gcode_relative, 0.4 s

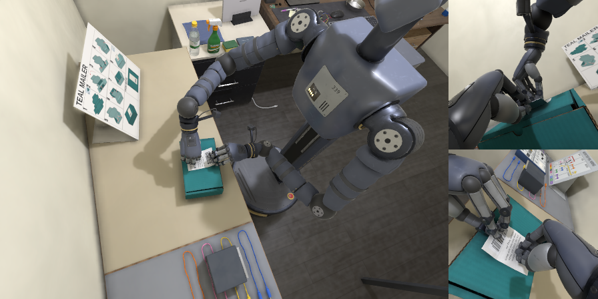R 531 -67 910, 1 1 -100, 26 97 1, 0, tips 14 41 124, 21 49 124, 4 49 125, -13 51 122, -28 53 110. L 466 -46 923, 84 -21 -50, -51 0 -86, 0, tips 15 -38 124, 21 -48 125, 5 -50 124, -12 -49 122, -28 -49 109. Base. Camera 669 267 1747, -28 -35 -90, -90 42 12

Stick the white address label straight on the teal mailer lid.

T1 G91 G1 X1.7 Y3.2 Z2.6 A0.1 B0.0 C0.5 S0.3
T1 M100 (thumb) 1.8 13.5 -9.1
T1 M100 (index) -0.1 -7.8 -4.1
T1 M100 (middle) 1.0 -4.1 -3.1
T2 G91 G1 X-1.1 Y0.3 Z-0.5
T2 M100 (thumb) -2.2 15.0 4.4
T2 M100 (index) 0.4 -4.2 1.2
T2 M100 (middle) -0.5 -5.1 2.5
T2 M100 (ring) -0.6 -3.3 0.8
T2 M100 (little) -0.1 -1.0 0.0
